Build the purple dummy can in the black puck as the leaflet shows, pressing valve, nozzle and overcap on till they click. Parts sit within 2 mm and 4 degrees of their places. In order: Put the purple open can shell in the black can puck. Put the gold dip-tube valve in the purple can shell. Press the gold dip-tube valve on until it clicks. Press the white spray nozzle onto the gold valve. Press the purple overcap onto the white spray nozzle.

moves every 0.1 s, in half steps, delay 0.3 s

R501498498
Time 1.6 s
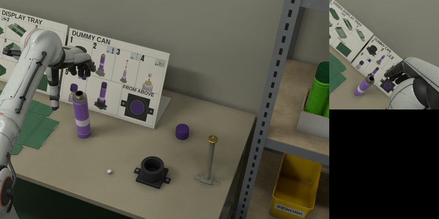C544 R430754534500600500526500596136t521485675i530648677m506649678r482650673l460647646e413704399

hold
Ri501500500m501500500r500485502l500497502
Ri503500500m502500500r501441491l502469509
Rm503500500r502416458l509424494
Ri503501500r503429424l511414454
Rr501468434l507445436
Rr501494465l501486451
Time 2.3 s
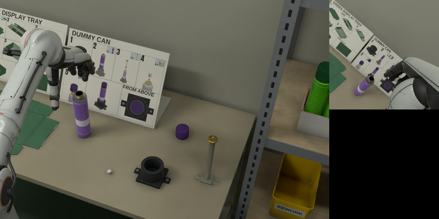C544 R430754534500600500526500596136t521485675i532648677m507649678r483608670l461627654e413704399

Rr501500492l500502478
Ri500499500r501500497l501501492
R501508511500508500500t500506502i500494501m500494500l501500495
R503520530500520500500t500511502i500489501m500488500
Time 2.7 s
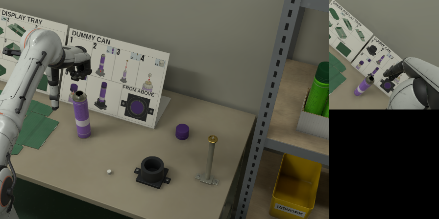C544 R430754534500600500526500596136t521484675i534648677m509649678r485557596l469555591e413704399

R504528544500528500500t500511501i500493499m500488500
R503530548500534500500t500511500m500488500
R503532548500534500500t500509499i500494498m500488500
R503532548501532498500t500511500i500489500m500488500
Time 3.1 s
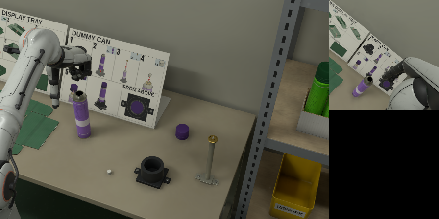C544 R430757538500600500536500593125t522493677i534637680m509640678r486557594l470555585e413704402

R505532546501532498500t500512500i500488500m500488500
R505530549501534498500t500512500i500487500m500488500
R505532549500534500500t500510500i500490500m500495500
R503534548500532500500t500503500i500495500m500496500
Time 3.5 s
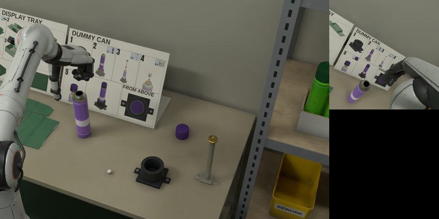C544 R431764549500600500558500581099t522505677i534627678m509625678r486557594l470555585e414704414

R503540548500532500500t500503500i500498500m500498500
R505544546501532498500t500502500i500498500m500497500
R506548539501528498500t500513499i500493500m500493499r500501497l501501497
R503546527501520498500t500502500i500499500m500498500r500501500l501500500
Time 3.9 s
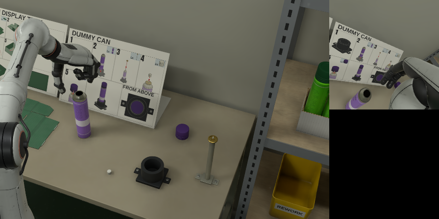C544 R432771560499600500577501564079t522516677i533616678m509617678r486557594l470555585e414706430

R502534513500512500500t500498500i500502500m500501500r500500501
R500514503
hold
hold
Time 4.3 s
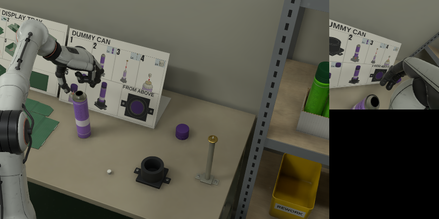C544 R433782568500600500588500548068t522522676i533612678m509612678r486557592l470556584e412710444

hold
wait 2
R503496497
hold
R503496497
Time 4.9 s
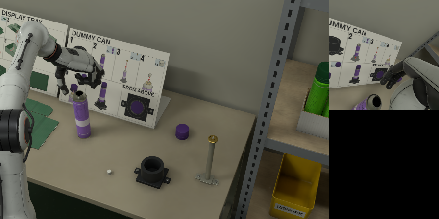C544 R433782568500600500588500547076t522518677i534615678m509615678r486557594l470555585e412711445

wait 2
R500518494t500504500i500497500m500497500
R498538493i500499500m500499500
R498548493t500511499i500495499m500495499r500501497l500500498
R501546496t500502500i500497500m500497500r500500501l500500501
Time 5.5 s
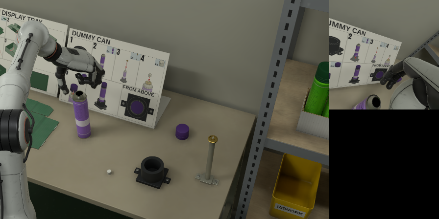C544 R433782568500600500588500547076t522518677i534615678m509615678r486557594l470555585e412711445

R501542496t500508500i500495500m500495500r500500499l500500499
R500536497t500497501i500499501m500500501r500500502l500500501
R500518497
Ri500501500r500500501
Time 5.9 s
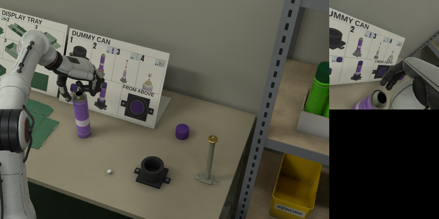C544 R433792568500600500588500547063t522526676i533611677m509610677r486557592l470556584e412711446

hold
R501498498
Rt500504500i500497500m500497500
Rt500510500i500491500m500491500
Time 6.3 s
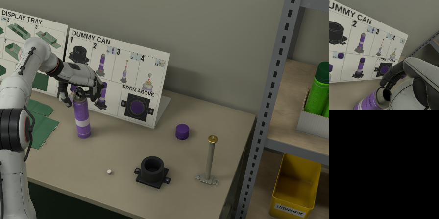C544 R433797568500600500588500547065t522523677i533610678m509610678r486557594l469555585e412712446

Rt500513500i500488500m500487500
Rt500512500i500488500m500487500
Rt500502499i500499500m500498499
Rt501511497i499496499m500498498r500500497l501500498
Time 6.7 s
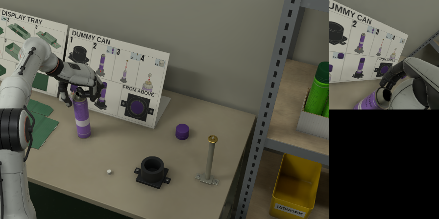C544 R433797568500600500588500547058t522527677i533606678m509607678r486557594l469555585e412712447

Rt502521495i499493498m500494497r500500496l501501496
Rt502524494i499488497m500490497r500500496
R503494497r500500496l501501496
R503484497t501524494i498485497m500488497r500500496l501501497
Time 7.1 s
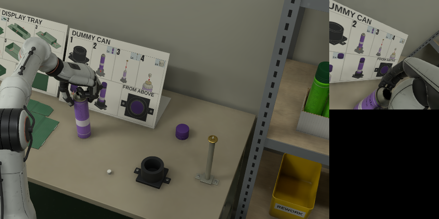C544 R433797568500600500588500547045t522533677i534600678m509599678r486557593l470555584e412712446

R505470494i498486497r500500496l501501497
R527462478r500501496l500501497
R553460461t502524494r500501496l500501497
R571466445
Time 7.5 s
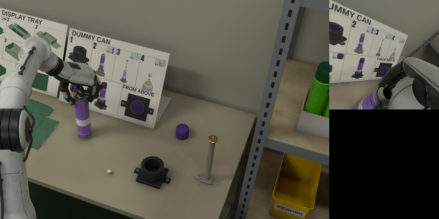C544 R433796568500600500588500547043t522535676i534600678m509599678r486557588l470557579e412711446

R581470441500502500500r499501496l500501497
R586474437
R585476436
R585476436r500502499l500501498
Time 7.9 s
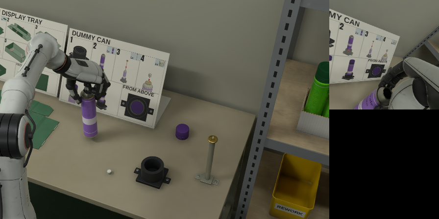C544 R442788560499600500588500547043t521535676i534600678m509598678r486558583l470558575e415708438

R584476438
R584476438500502497500
R586474437r499502499
R586474437
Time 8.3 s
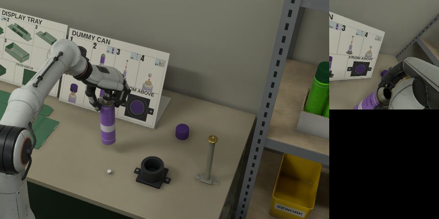C544 R461783547499600500588501547043t521535676i534600678m509598678r486559580l469559573e417705425

R584476438498502499500
R584480438
R581484441
R566496451
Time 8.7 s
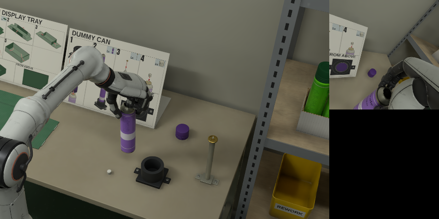C544 R477779535499600500589500546043t521535676i534600678m509598678r486561580l469560572e417704416

R546506466501502498500
R524506481
R507502492
hold
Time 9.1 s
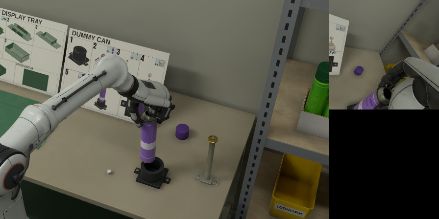C544 R496775520499600500589501546043t521535676i534600678m509598678r485561579l469560572e416704413

hold
R500498500498500499500
hold
R497504500
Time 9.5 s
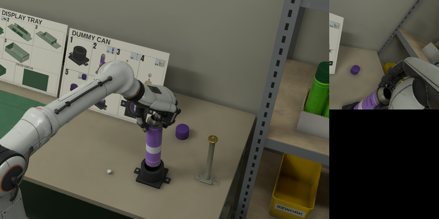C544 R499777518500600501589500545043t521535676i534600678m509598678r485561579l469560572e416704412

R494516500
R496522499
R498522499
R498526499
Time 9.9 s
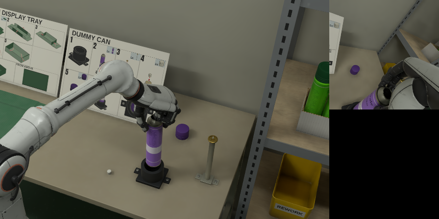C544 R499777518500600500589500545043t521535676i534600678m509598678r485561579l469560572e416704412

R498534499t503524494
R497538497
R495542496
R497538497
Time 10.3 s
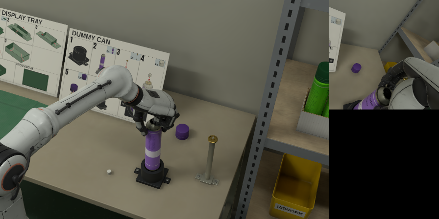C544 R498782518500600500589500545043t521535676i534600678m509598678r485561579l469560572e416704413

R498528499
R498518499
hold
hold
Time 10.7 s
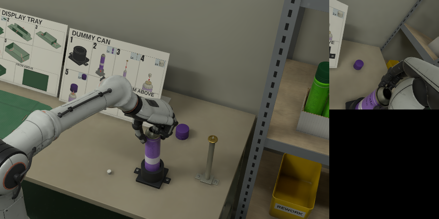C544 R498791518500600500589500545043t522535677i534600678m509598678r485561579l469560572e417704414

hold
hold
hold
R498498499
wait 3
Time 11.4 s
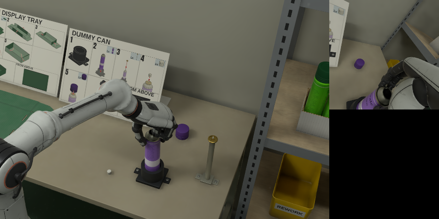C544 R498794518500600500589500545043t522535677i534600678m509598678r485561579l469560572e417704414

Rt501512497i499493498m500494498
Rt499500500i500499500m500499500
R498496499t500499500i500501500m500501500
Rt500499500i500502500m500502500
Rt500499500i500503500m500503500
Rt500498500i500503500m500503500
Rt500492500i500508500m500508500r500497504l501498505
R501496498i500506500m500508500r500498504l500499505
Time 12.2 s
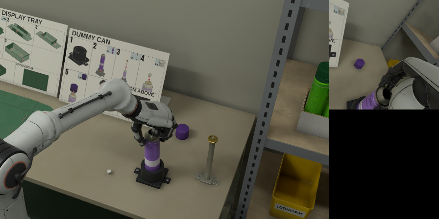C544 R497793518500600500589500545047t522532677i534602678m509600678r485561579l469560572e417704414

R501474498t499494500r500497509l501497508
R501450498r500499506l500499505
R515434498500504500500l500500504
R534432498500508500500r500500503l501498504
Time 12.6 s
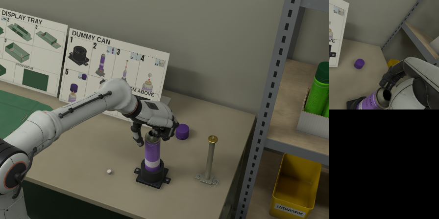C544 R498793518500600500589500545062t522525677i534609678m509608678r485559583l469558576e417704414

R562452496500514500500r500500503l501498504
R583474496500520500500r500500503
R595488495499524502500r500500503
R597490495500524500500
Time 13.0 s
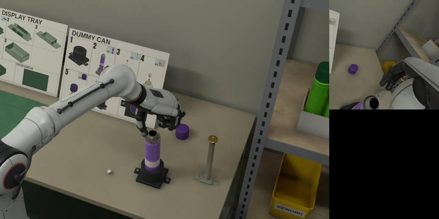C544 R503779518500600500591499541064t521523677i534609678m509609678r486558590l469556582e417704414

R597490495501522498500r500499502l501500500
R596492493500522497500
R595498495500524497500
R589506495500522497500
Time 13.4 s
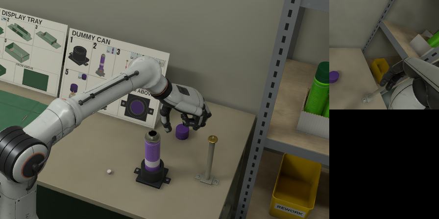C544 R523776516499600500597501525064t521523677i534609678m509609678r486558593l469555584e425705423

R568520495500516497500
R541528496500510497500
R518520497
hold
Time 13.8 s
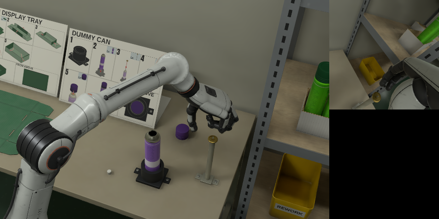C544 R543776515499600500600501509064t521523677i534609678m509609678r486557594l470555584e437710433

hold
hold
hold
R496518499t500506500i500494500m500494500
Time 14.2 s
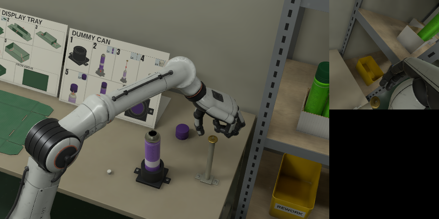C544 R547780515499600500600501506064t521523677i534609678m509609678r486557594l470555584e441712436

R496536499t500512500i500488500m500488500
R498540499t500504500i499498500m500498500r500500499
R498528499t500508499i499497499m500497499r500501497l500501498
R497516497t500502500i500497500m500496500r500501500l501500500
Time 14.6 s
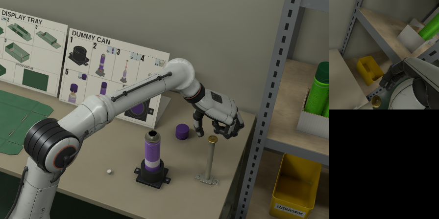C544 R547783515500600500600500506058t521526677i534606678m509606678r486557594l470555584e440711435

Rt500504500i500495500m500495500r500500501l500500501
Ri500496500m500496500
Rt500505499m500498499r500500499l500500499
Rt500502500i500497500m500497500r500500499l501500500
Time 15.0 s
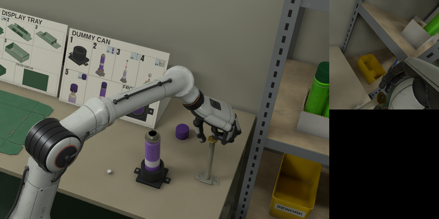C544 R546789515500600500600500506044t521534677i534599678m509599678r486558593l470556584e441712436

Rt500507500i500493500m500492500r501500500
Rt500510500i500489500m500489500r500500501
Rt500511500i500489500m500489500
Rt500502499i500500499m500500499r499500500
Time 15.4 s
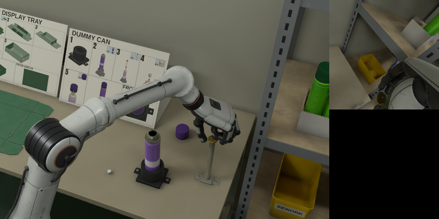C544 R546789515500600500600500506037t521538676i533596678m509596678r486557593l470555584e441712436

Rt501507497i499499498m500499498r500500496l500501497
Rt501513496i499497498m500497497l501500496
Rt501512497r500500496l501501496
R500494497i499494499m500495498r500500496l501501496
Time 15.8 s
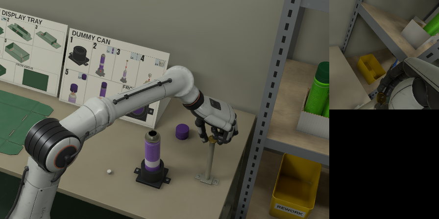C544 R546788515500600500600500506026t521542677i534589678m509589678r486557594l470555585e441712436

R501482498t501511497m500494498r500500496
R500464500r500501496l500501497
R498438499r500501496l500501497
R498416499
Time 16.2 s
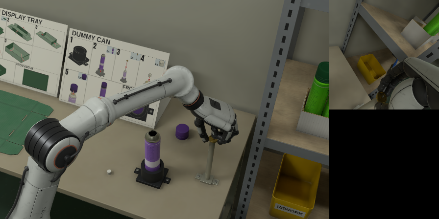C544 R546788515500600500600500506024t522544676i534590678m509590677r486557588l470557579e441712436

R498400499i499494498r500501496l500501497
R498394499
R498392499r499501497l500501497
R498390499
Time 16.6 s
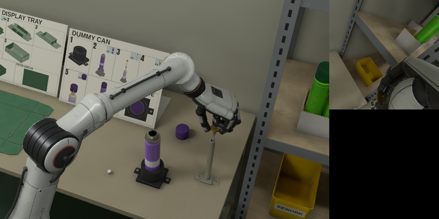C544 R547773515500600500600500506024t522544676i533590678m509589677r486558584l470558576e440711435

R498392499r499502498
R494394500
R473408500499494502500
R448432502499486502500
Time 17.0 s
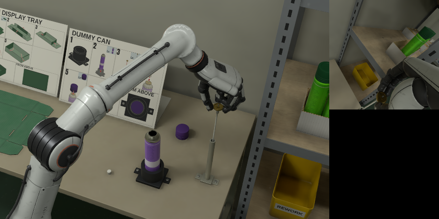C544 R547750515500600500600500506024t522544676i533589677m509589677r486559580l469559573e442712437

R418456503500480500500
R397478503500476500500
R388490503500474500500
R390492502502474501500
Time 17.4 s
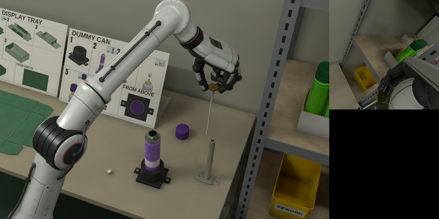C544 R539732516500600500599500512024t522544676i533590677m509589677r485560580l469559572e444714440

R391494503500474503500
R397498503500474503500
R415506503500478503500
R438510501500484503500
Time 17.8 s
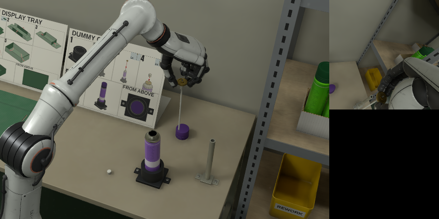C544 R515730517501600500595499532024t522544676i533590677m509589677r485560580l469559572e428707428

R467508501500492503500
hold
R501500498
R501500498
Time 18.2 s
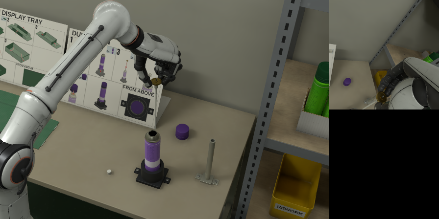C544 R499732518500600500589500545024t522544676i533589677m509589677r485560580l469559572e419704418

R500502497
R498516496503500500500
R500534494506500500500
R500554494
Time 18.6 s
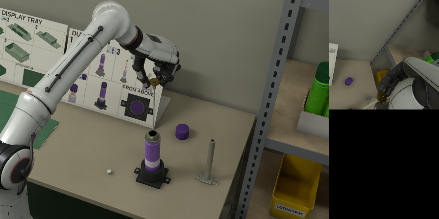C544 R498732518500600500589500545024t522544676i533590677m509589677r485560580l469559572e419704417

R498568496
R498586499
R498602499
R498608499
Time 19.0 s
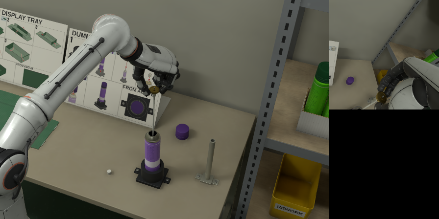C544 R498741518500600502589499545024t522544676i533590677m509589677r485560580l469559572e417704414

R500606497
R500602497
R500592497
R498568499
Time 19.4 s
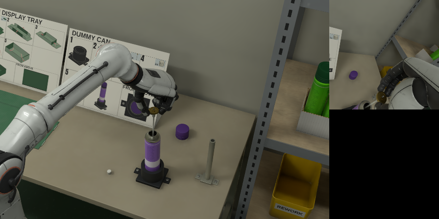C544 R498764518499600502589500546024t522544676i533590677m509589677r485560580l469559572e415704411

R500544500
R500528500
R500522497
R500512497
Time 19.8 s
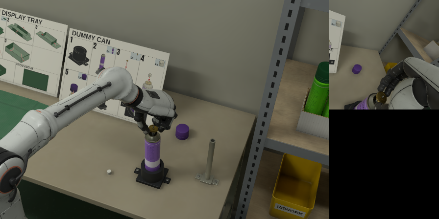C544 R498781518499600502589499546024t522544676i533590677m509589677r485560580l469559572e415704411

hold
hold
R498504499t500506499i500497500m500498500
Rt500501500i500500501m500499500
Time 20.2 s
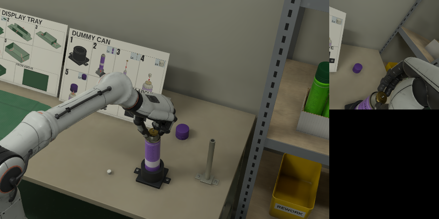C544 R498785518500600503589499546024t522544676i533589677m509589677r485560580l469559572e415704411

Rt500499500i500501500m500501500
Rt500499500i500502500m500502500
R501498498t500498499i500502499m500502499
R501496498t500497500i500503500m500503500
R500490500m500503500
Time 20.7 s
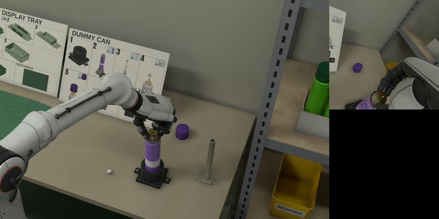C544 R498785518500600503589499546027t522542676i534590678m509590677r485560580l469559572e415704411

R498482499497502500500t500498500r500499502l500499502
R498476499i500501500m500502500l501498503
R500478500497500500500t500499500i500502500r500499505l501498505
R500486500t500498501m500502501r501499504l500499504
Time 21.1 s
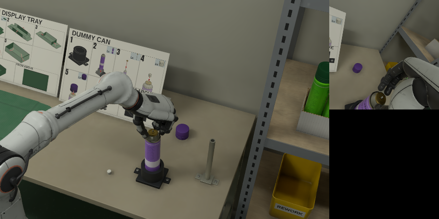C544 R498784518500600502589499545033t521539676i534593678m509593677r485560580l469559572e415704411

Rr501498509l500499503
Ri500501500r500499507l501497504
Rr499499506l502498504
Rt500504500i500498500m500497500r499500504l501500506
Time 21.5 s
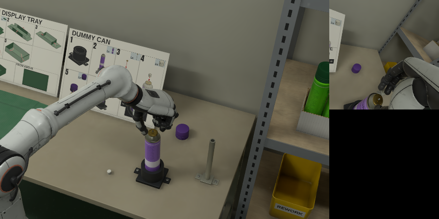C544 R498780518500600501589500545037t521537676i534595678m509595677r486558585l469557577e416704412

Rt500510500i500492500m500492500
Rt500513500i500489500m500488500
Rt500511500i500488500m500489500
Rt501508497i499496499m499496498r500500498l500500499
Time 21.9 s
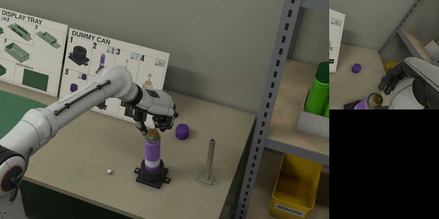C544 R498781518500600501589500545034t521539677i534595678m509594678r486557593l470555583e416704412

Rt500501500i500499500m500498500r500500499l501500500
Rt500503499i500498500m500498500
R498504499t501514496i499491498m500492498r500501497l501500498
R496510499t500500501i500499500m500499500r500500501l500500501
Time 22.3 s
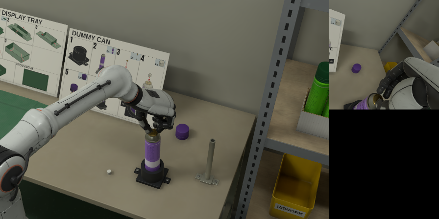C544 R498781518500600501589500545009t522552676i533583677m509583677r486557593l470556584e416704412

R496514499t500503499i499498499m500498499r501500500l500500499
R497514497t499491503i501503502m500504502r500500502l500500502
R497520497t499492502i501503502
R497526497497500500500t499491503i501504502l500500501
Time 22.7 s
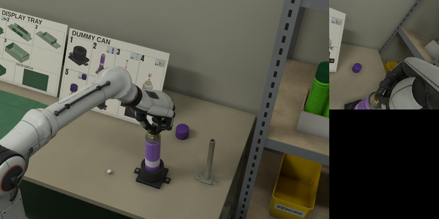C544 R497782518500600501589500545000t522558675i533578676m509579677r486557593l470556584e416704412

Rt499490503i501506502m500503502
Rt499489503i501507502m500504502
Rt499488503i502507502
Rt499487503i502508502
